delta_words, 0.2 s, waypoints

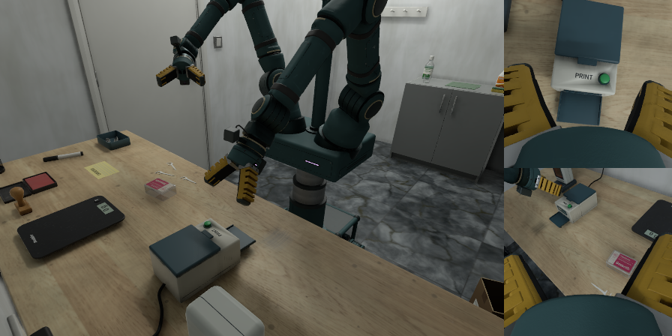R -221 197 949, 6 36 -93, -100 0 -7, 87. L -58 345 554, -50 72 -48, -69 0 72, 78. Camera 511, 0 46 89, 100 0 0

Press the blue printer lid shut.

R right 1 tipaway 0 L right 24 up 24 away 23 tipnear 2 tipleft 2 open 9
